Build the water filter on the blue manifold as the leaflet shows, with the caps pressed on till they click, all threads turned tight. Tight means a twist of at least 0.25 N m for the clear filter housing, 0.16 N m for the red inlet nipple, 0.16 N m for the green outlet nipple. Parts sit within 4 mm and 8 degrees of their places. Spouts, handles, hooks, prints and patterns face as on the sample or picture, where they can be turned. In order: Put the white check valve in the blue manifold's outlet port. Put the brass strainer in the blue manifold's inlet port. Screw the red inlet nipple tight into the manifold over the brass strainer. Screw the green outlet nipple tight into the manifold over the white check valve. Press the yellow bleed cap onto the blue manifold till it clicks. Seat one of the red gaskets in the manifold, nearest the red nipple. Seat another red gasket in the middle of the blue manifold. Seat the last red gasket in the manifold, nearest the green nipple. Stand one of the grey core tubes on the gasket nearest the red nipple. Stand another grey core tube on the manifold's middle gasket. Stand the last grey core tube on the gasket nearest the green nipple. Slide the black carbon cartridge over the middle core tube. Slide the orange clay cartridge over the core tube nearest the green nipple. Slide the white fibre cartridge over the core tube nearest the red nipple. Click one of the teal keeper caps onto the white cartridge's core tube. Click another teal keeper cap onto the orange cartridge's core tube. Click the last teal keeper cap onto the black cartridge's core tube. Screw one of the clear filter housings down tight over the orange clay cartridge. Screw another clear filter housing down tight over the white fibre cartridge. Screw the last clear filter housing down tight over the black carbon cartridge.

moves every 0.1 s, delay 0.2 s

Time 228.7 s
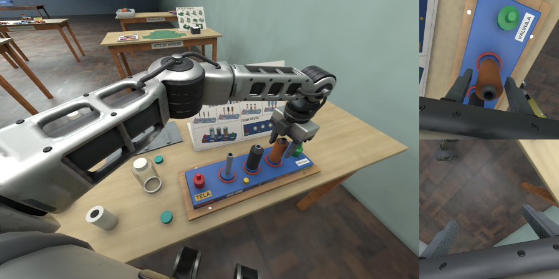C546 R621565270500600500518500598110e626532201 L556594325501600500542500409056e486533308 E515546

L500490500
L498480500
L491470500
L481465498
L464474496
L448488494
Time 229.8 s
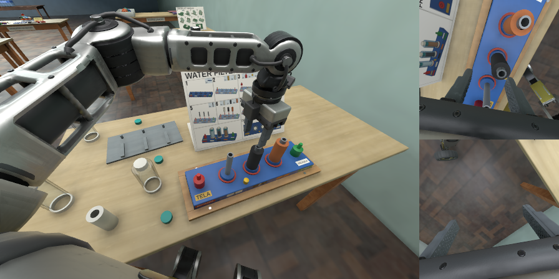C546 R621565270500600500518500598110e626532201 L524578322501600501542500409056e448522319 E515546

L450507494e452502494
L462509496
L475508497
L488505498
hold
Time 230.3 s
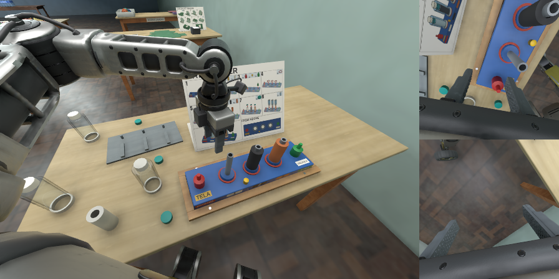C546 R621565270500600500518500598110e626532201 L499581319501600500543500409056e426523316 E515546

hold
hold
B496500500
B484500500
B469500500
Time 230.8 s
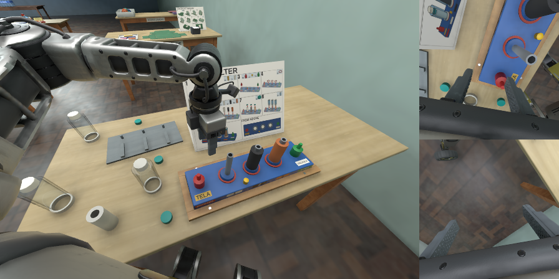C546 R621565270500600500518500598110e626532201 L497582319500600500542500409056e425523315 E515546

L499499498 B456500500
B448500500
B445500500
B450500500
B460500500
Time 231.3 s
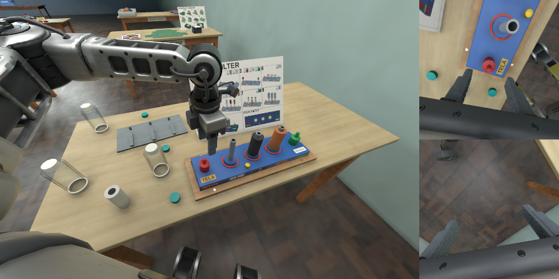C546 R621565270500600500518500598110e625532198 L497582319500600500542500409056e424523313 E515546

B475500500
hold
hold
L499501501 B500500500
L490501499
